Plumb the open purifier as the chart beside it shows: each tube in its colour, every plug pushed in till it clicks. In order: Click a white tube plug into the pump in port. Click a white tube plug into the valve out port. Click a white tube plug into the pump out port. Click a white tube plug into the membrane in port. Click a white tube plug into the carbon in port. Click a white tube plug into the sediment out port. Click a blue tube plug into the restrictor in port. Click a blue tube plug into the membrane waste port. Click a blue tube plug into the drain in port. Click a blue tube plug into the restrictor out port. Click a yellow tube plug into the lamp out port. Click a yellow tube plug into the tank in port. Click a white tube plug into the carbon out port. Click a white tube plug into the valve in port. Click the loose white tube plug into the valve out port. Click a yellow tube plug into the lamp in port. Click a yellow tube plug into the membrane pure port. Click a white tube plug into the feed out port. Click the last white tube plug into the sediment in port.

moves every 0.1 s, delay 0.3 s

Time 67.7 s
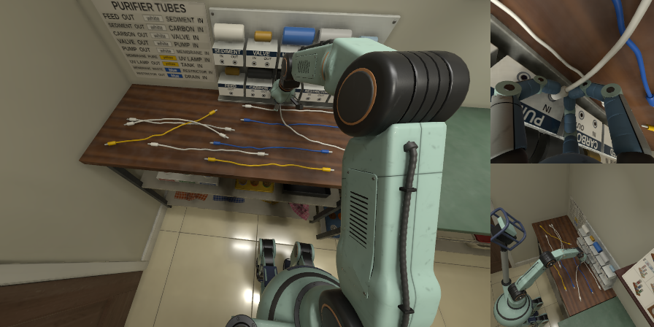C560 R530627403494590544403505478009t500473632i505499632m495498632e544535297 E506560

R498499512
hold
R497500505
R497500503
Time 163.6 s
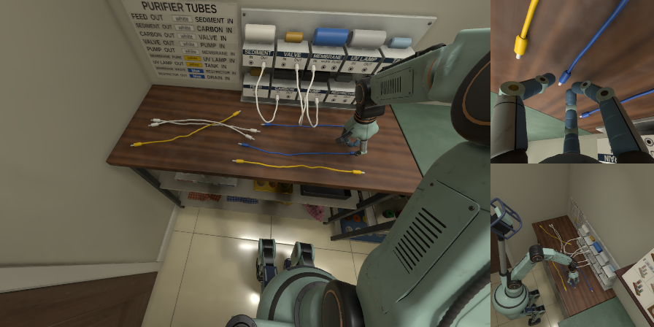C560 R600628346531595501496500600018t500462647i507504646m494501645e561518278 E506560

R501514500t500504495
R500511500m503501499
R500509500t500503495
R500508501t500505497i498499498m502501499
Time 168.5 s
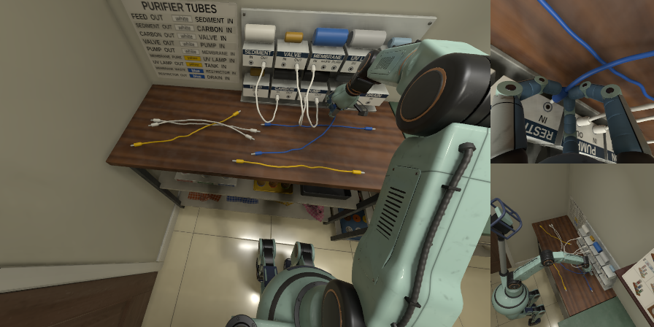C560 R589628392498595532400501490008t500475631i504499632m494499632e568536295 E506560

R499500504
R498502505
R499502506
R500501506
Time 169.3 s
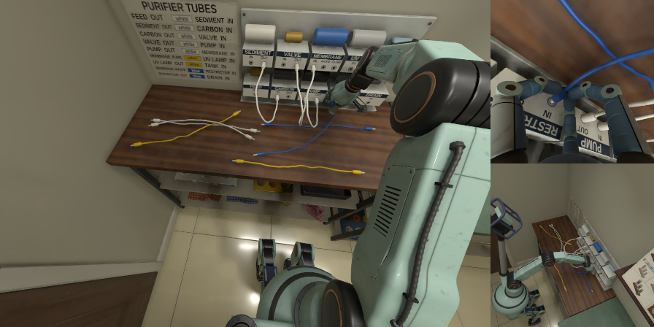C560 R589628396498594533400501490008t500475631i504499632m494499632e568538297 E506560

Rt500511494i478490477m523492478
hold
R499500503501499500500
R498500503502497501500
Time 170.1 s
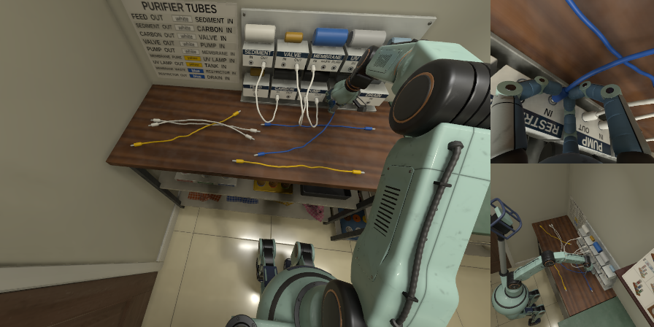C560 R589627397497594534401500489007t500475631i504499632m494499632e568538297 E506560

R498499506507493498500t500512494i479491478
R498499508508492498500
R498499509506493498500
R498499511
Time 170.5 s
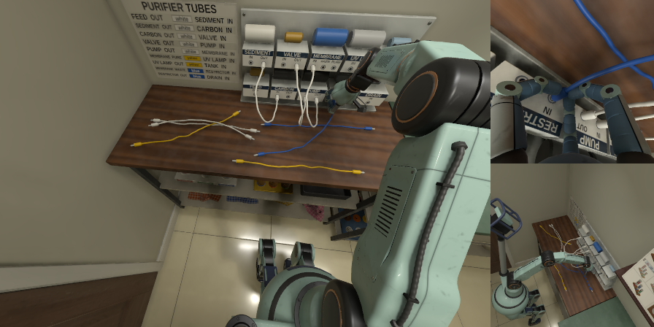C560 R588627398495592538401501484008t500475631i503499632m494498632e568537297 E506560

R498499513
R498499514
R498500512501498500500m522492479
R498500510t500513492
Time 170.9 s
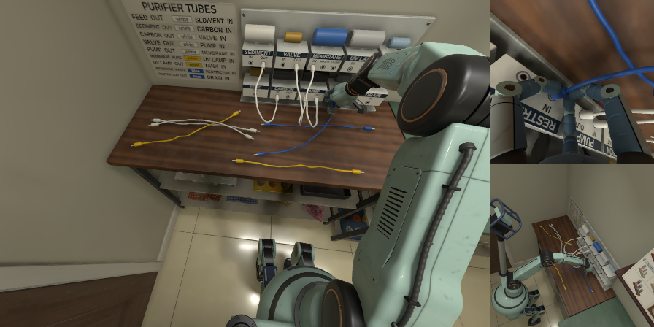C560 R588627399494590544403504478008t500474632i504499632m494498631e568536296 E506560

R497499509
R497499506
R497499504
hold
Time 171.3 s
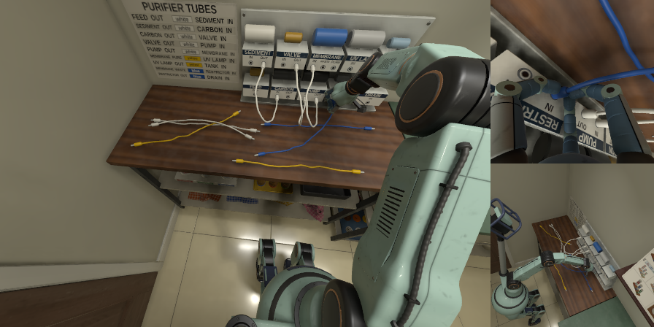C560 R588627401493589545403505477009t500474632i505499632m495498631e569537297 E506560

R497499504
hold
hold
Rt500505503i491499501m506499499
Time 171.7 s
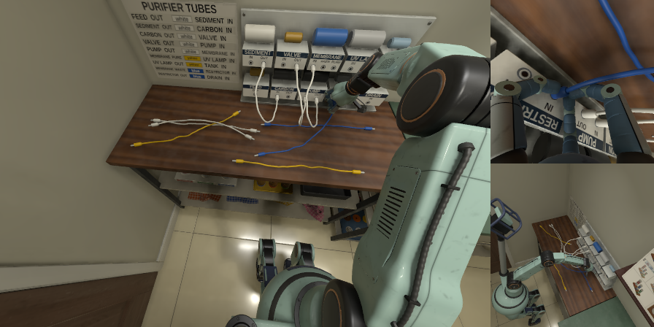C560 R588627400493589545403504477009t500473632i505499632m495498631e569536296 E506560

Rt500503508i491499500m500502505
R497500504t500506509i491499501m501503505
Rt500507507i494499501m501503504
Rt500510501i495499501m500504504
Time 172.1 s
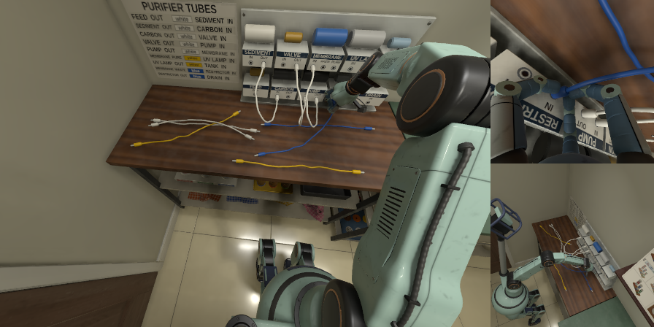C560 R588627400494589545403505477010t500473634i504500634m494498634e569536296 E506560

Rt500509496i496500502m499504505
Rt500508495i497500502m496503504
Ri498500502m494500502
Ri498500501m493496499
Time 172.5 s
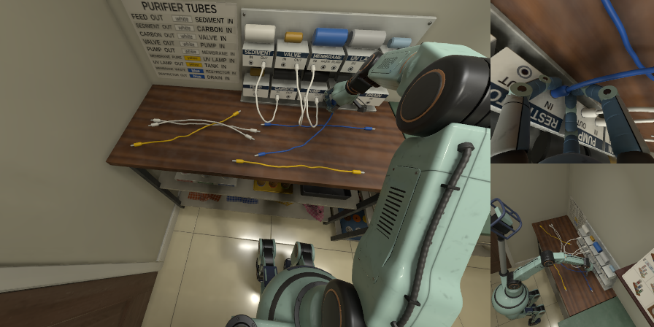C560 R588627400493589545403505476010t500474644i506502641m494502639e569536296 E506560

Rm492492497
Rm491490496
Rm492490496
R499497501m492490498
R498489495500501499500m491491501
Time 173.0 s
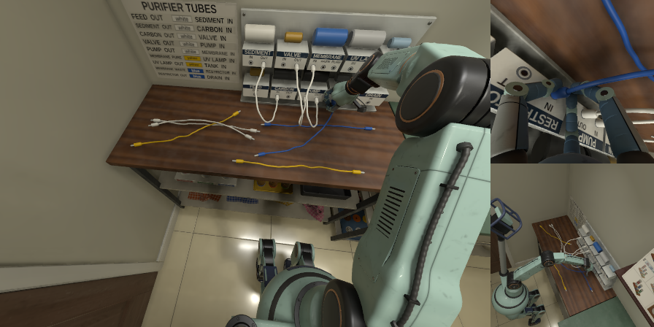C560 R588627400493589545403505476010t500475642i505502645m492503640e569537296 E506560

R497480486500501497500m491492504
R496477477499501495500m495495503
R494479470498501494500m503504504
R494485466497501492500m507507502
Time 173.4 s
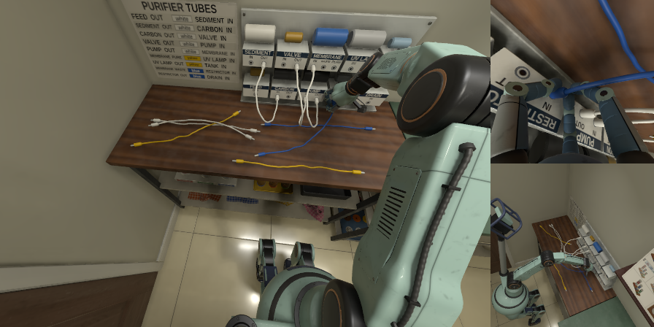C560 R588626399493589545403505476012t500473643i505502644m490496636e568535294 E506560

R496487464498500491500m509508503
R495487461498499491500m507505502
R494486457499499490500m506503502
R490487455500497489500
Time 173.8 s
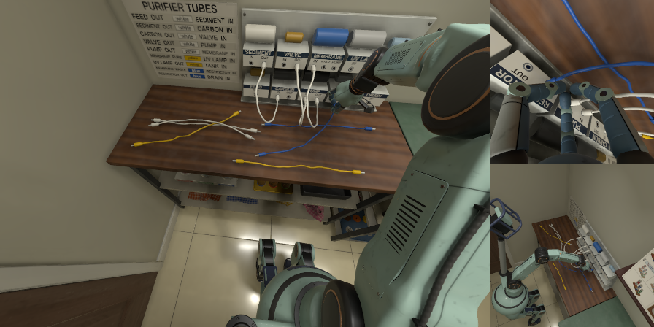C560 R587618387502590544404513477008t500481639i504502644m488496641e564524285 E506560

R484488453502493487500
R475493458504488486500
R467497465506484487500
R466500472507482491500
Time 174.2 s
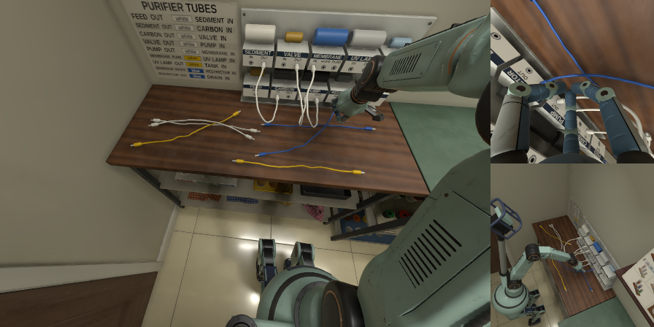C560 R584613369514589544407527475006t500482639i506503645m493501644e558512269 E506560

R468501475507482494500
R467502475506481498500
R462502472506478501500
R463502474504478503500
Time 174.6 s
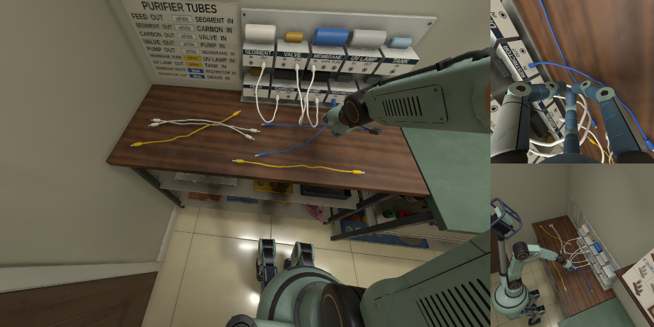C560 R572610354518581556421546459006t500482639i506503645m494501644e552505252 E506560

R467504479502480504500
R469505484499482506500
R468507489496480507500
R466509495493478506500
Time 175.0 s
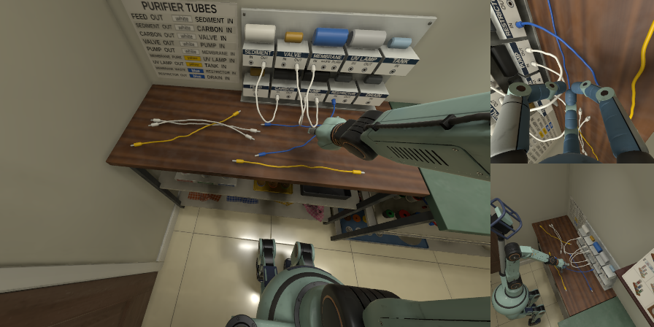C560 R557610343500575566436551442006t500482639i506503645m494501644e551502240 E506560

R466511501490476505500
R465512505487475504500
R466512506486475502500
R468512507485475499500
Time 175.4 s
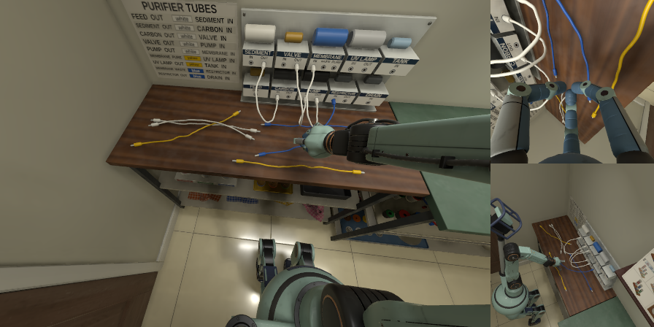C560 R541613337475577558452543423006t500482639i506503645m494501644e551502240 E506560

R470512507485475495500
R472515506485476492500
R477522504486480490500
R482525502487484490500
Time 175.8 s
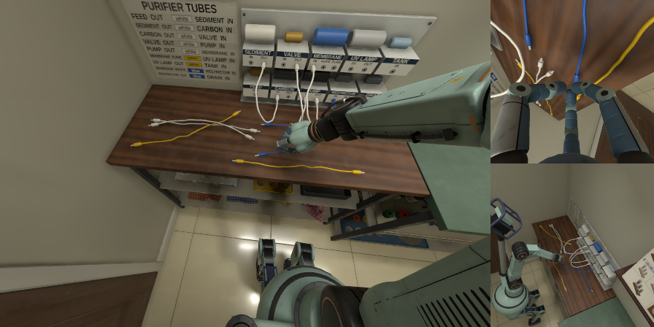C560 R526618337457586528484524404006t500482639i506503645m494501644e552506255 E506560

R491516500493491494500
R497505500498497498500
hold
R500500500
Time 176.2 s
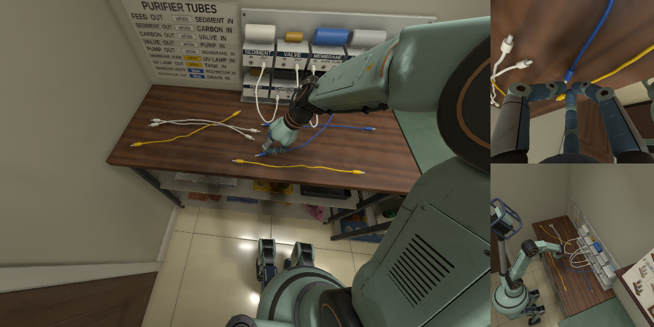C560 R516627337466594497516502401006t500482639i506503645m494501644e548514272 E506560

Rt500494505
Rt500483508
Rt500483507
Rt500488503
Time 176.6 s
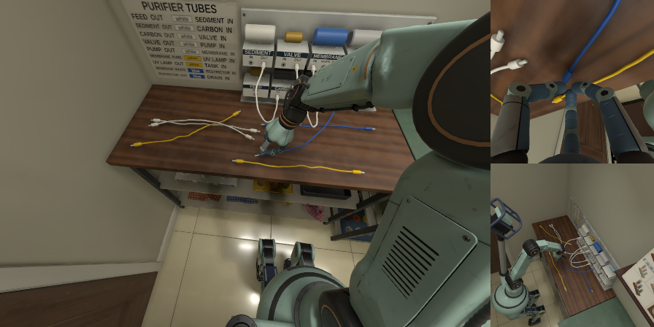C560 R516628337468595494519500402006t500482639i506503645m494501644e547515274 E506560

hold
hold
hold
hold
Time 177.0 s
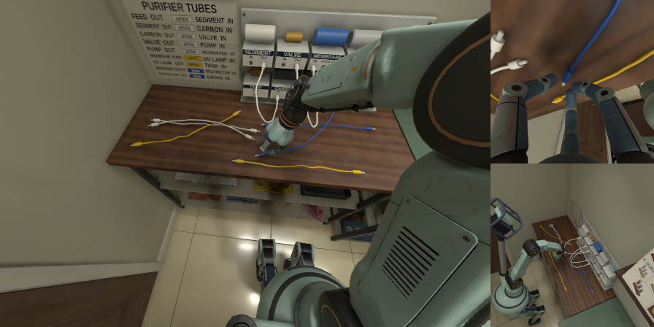C560 R516628337468595494518500402017t500464647i506503645m494501644e547515274 E506560

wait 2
R499511498500496500500t500498494i497499488m503501489
R497521497500493499500i497499487m503501488
R497522498500494499500t500499495
R499517499500496500500t500503495
R500513499t500504494
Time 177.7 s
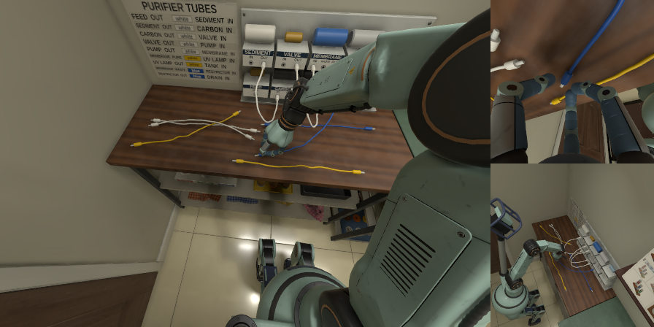C560 R515631337468595493522500403018t500462644i506503641m494501639e546515275 E506560

R500511500
R500509500t500503496
R501508499t500504497i498499498m502501499
R500508499t500505498
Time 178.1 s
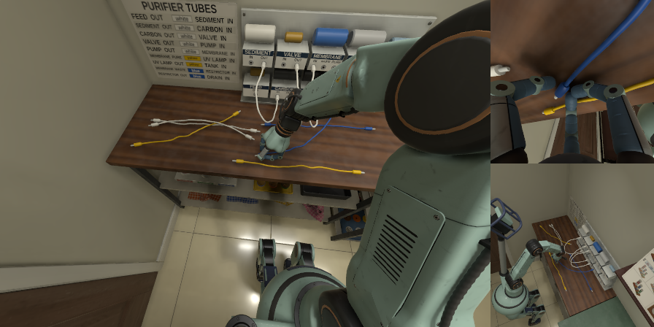C560 R515638336469595491527500404016t500465636i507503635m494501633e545519280 E506560

Rt500504499i499500500
Ri499500500
hold
R499506499500500501500
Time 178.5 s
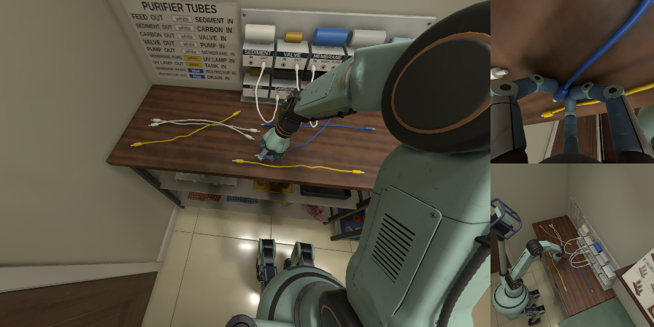C560 R515639337470595492527500404012t500470632i504502633m493501632e545519281 E506560

hold
Rt500498502m502503500
Rt500503500i492496493m510498494
Rt500511495i485491484m517493485
